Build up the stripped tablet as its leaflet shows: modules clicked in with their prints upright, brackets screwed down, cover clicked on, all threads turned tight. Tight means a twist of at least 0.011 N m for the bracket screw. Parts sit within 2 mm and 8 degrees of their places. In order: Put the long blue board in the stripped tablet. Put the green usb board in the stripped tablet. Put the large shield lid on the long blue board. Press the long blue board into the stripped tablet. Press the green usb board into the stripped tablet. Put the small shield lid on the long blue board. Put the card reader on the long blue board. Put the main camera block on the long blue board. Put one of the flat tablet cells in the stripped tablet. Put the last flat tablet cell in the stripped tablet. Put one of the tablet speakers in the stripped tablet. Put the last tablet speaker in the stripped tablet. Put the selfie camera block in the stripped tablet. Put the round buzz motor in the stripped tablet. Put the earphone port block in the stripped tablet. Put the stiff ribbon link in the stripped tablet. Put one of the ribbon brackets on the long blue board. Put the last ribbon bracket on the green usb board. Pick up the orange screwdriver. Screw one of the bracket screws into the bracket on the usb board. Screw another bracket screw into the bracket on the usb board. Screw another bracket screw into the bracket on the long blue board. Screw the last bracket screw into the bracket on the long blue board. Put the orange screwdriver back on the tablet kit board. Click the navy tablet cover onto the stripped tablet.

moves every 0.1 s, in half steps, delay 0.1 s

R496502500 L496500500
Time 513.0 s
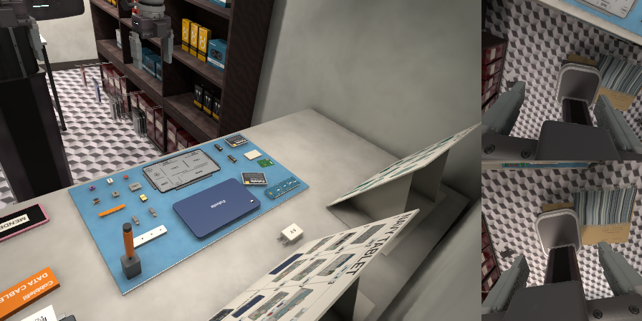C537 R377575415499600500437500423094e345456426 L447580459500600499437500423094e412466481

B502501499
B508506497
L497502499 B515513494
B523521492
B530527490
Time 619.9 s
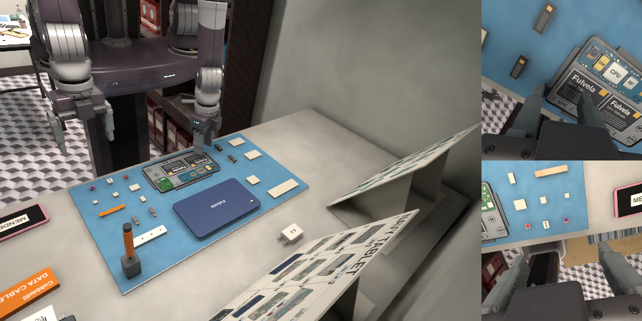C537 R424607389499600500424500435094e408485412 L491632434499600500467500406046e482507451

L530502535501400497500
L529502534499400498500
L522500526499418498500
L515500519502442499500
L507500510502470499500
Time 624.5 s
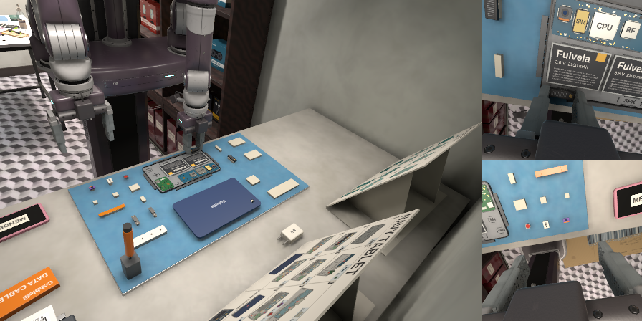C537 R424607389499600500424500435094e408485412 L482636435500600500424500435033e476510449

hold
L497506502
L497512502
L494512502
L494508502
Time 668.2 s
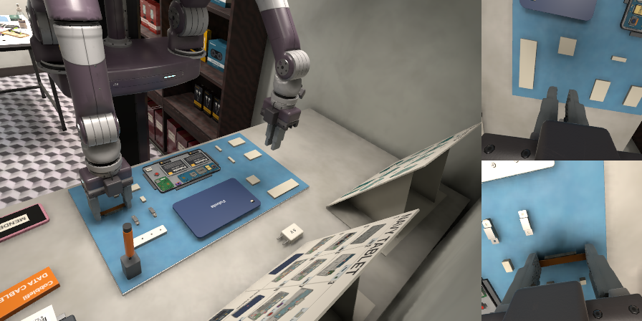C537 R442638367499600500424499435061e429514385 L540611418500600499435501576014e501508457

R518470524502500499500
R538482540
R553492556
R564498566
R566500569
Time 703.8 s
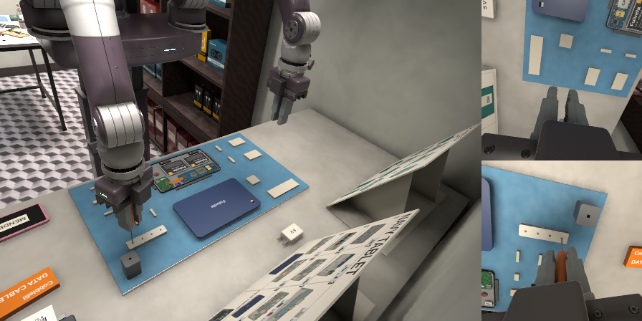C537 R460621344499600500454500411016e435507379 L540590418501600499435501576014e501487457

R496498500
R496498500
hold
R497496502
hold
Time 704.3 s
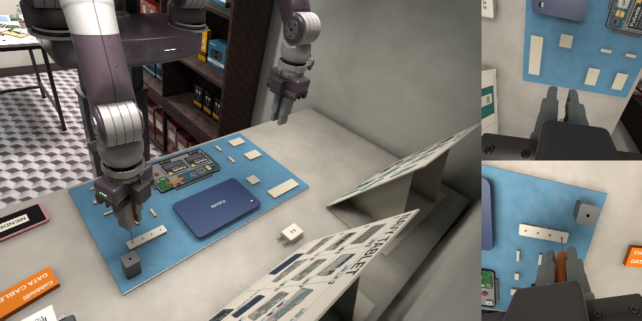C537 R460620344499600500454500411016e434507379 L540590418501600499435501576014e501487457

R497494499
R497490499
R496488500
R497492502
R497496502502498499500
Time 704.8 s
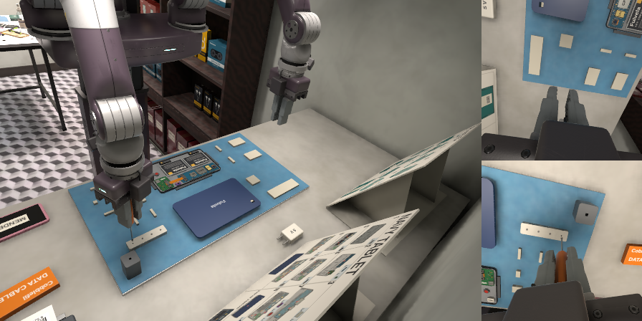C537 R460618344499600500454500411016e434505380 L540590418500600499435501576014e501487457

hold
hold
R498496516500476500500
R503492534499446498500
R505494549499424498500
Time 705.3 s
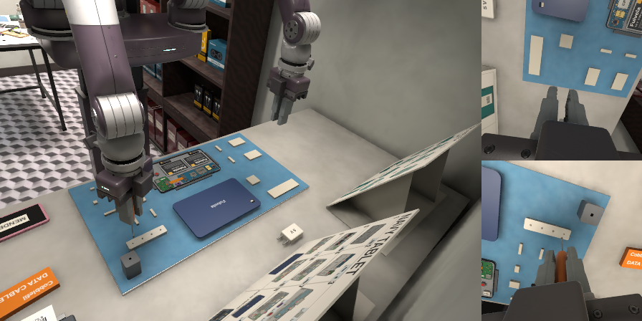C537 R461617347499600501467500406016e434504381 L540590417501600500435501576014e501487457

R508498557500408500500
R509500558500402500500
R509500561500400500500
R509500561500402500500
R509500561500402500500
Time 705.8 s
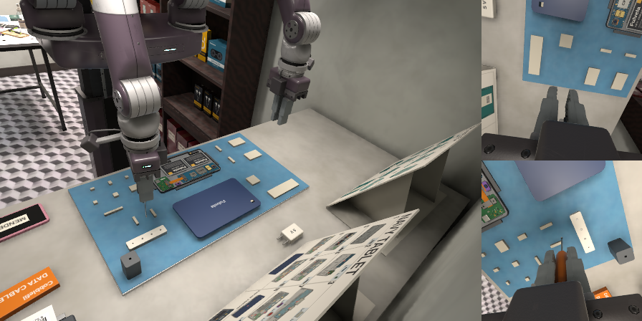C537 R464616362500600500552500415016e438498388 L540590418500600500435501576014e501487457

R509502561500400500500
R508500559502400499500
R508500559502402499500
R509500561500400500500
R509500561500400500500
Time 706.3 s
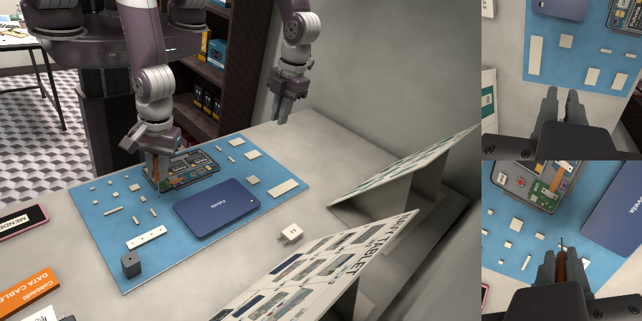C537 R467616379500600500600500493016e442495397 L540590418500600500435501576014e501487457

R508500559502402499500
R507506555502408499500
R506512546500420500500
R503518527500452500500
R498522511e525524498 Le516518495
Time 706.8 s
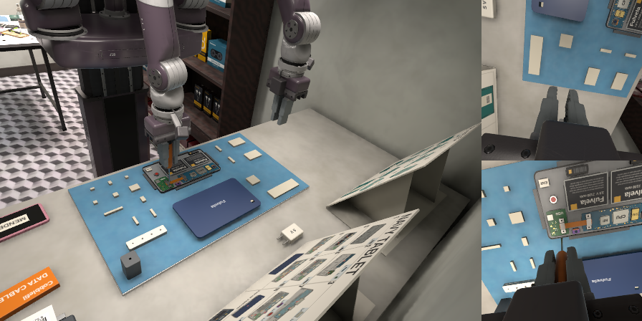C537 R470618393500600500573500569016e447494406 L540590418501600499435501576014e501487457

R497514502502498499500
R496504500
hold
hold
hold
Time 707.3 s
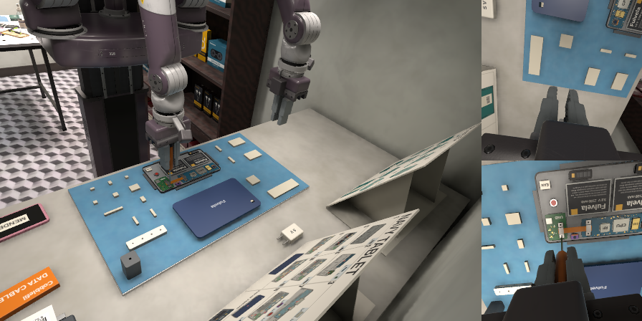C537 R470620393500600501571500571016e449496405 L540590418500600499435501576014e501487457

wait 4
R497500499
hold
hold
hold
R494502502500502500500
R494502502500504500500
R496502500500504500500
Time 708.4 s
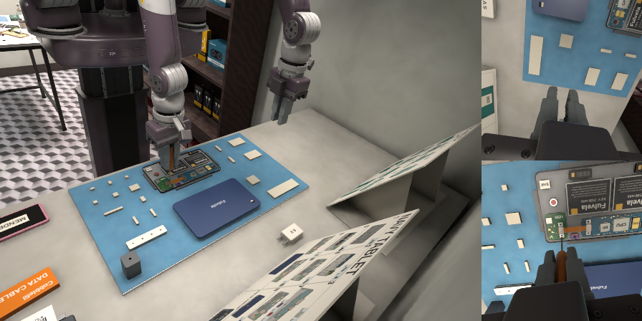C537 R470620393500600501571500570016e449496405 L540590418500600499435501576014e501487457

hold
R497502502
R497504502
hold
R496502500
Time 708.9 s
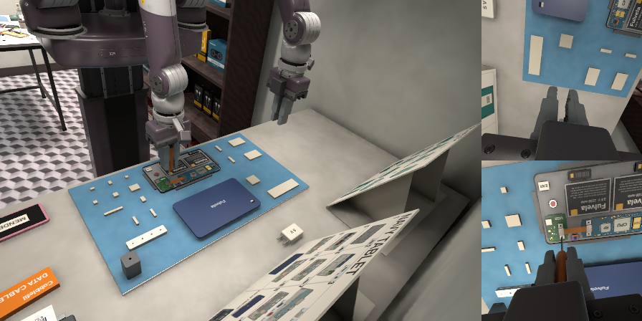C537 R470621394499600501572500569016e450497405 L540590418500600499435501576014e501487457

R496502500
hold
R497502499
hold
hold
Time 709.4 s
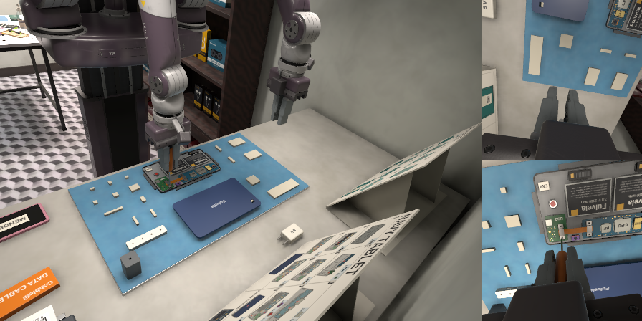C537 R470622393499600501572500569016e450497405 L540590418501600499435501576014e501487457

hold
hold
hold
R496502500
R496504500
hold
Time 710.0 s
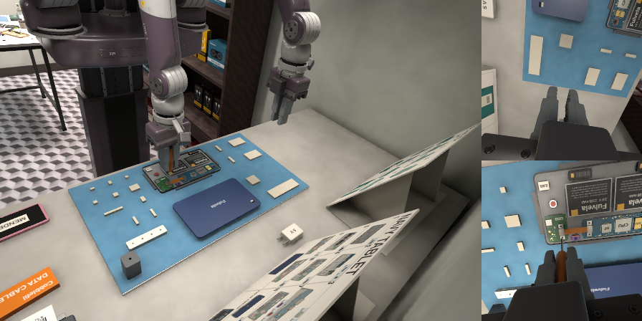C537 R470622393499600501572500569016e450497405 L540590418501600499435501576014e501487457

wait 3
R497504502
R497504502500508500500
R497504502500550500500
R498504501502594499500
R498504501502614499500
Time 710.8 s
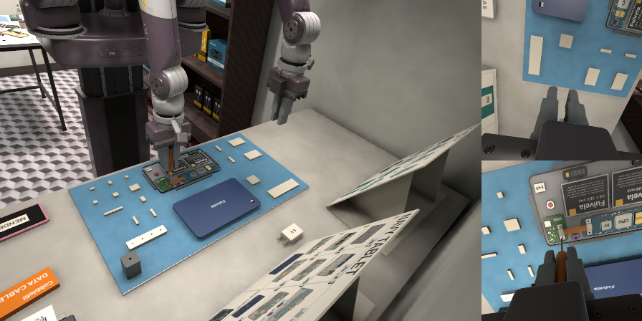C537 R470622394499600500582501557016e450498405 L540590418501600499435501576014e501487457

R498504501500618500500
R498504501499620498500
R497504499499620498500
R499504498500620500500
R499504498500620500500
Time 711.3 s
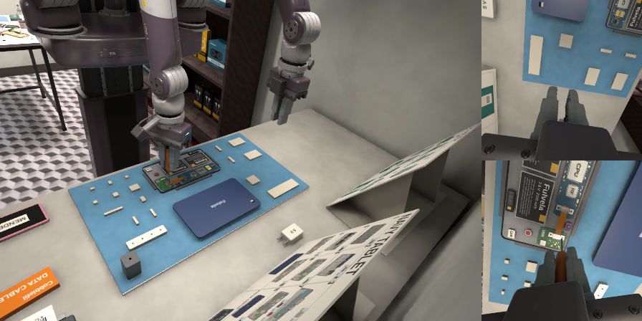C537 R470622394500600500588500452016e450498405 L540590418500600499435501576014e501487457

R498504497500620500500
R496504498499618498500
R496504498500618500500
R496504498500620500500
R494504499500620500500
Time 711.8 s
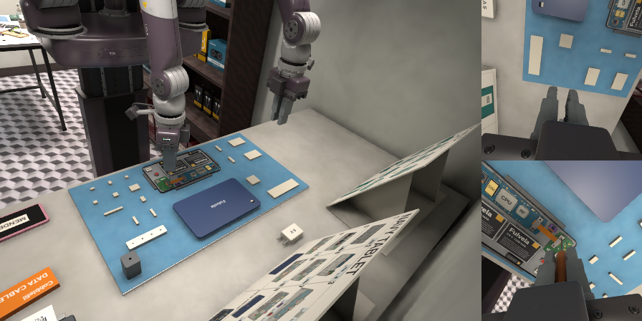C537 R471622393499600500495500400016e450498405 L540590418501600499435501576014e501487457

R494504499499620498500
R494504499500618500500
R494504499500618500500
R494504499500618500500
R494504499500620500500
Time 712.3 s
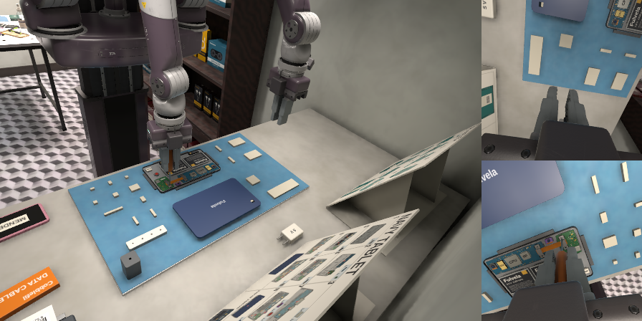C537 R471622393499600501408499462016e450498405 L540590418501600499435501576014e501487457

R494504499500620500500
R494504499500618500500
R493504500500618500500
R494504502498620501500
R494504502498620501500
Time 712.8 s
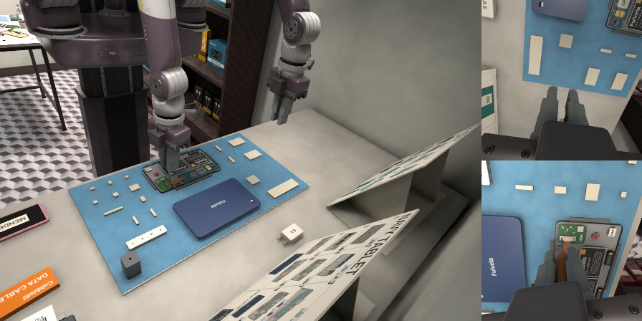C537 R470622393499600501425499567016e449498405 L540590418501600499435501576014e501487457

R494504502500618500500
R496504500500618500500
R496502500500610500500
R496498500500570500500
R496494500500518500500
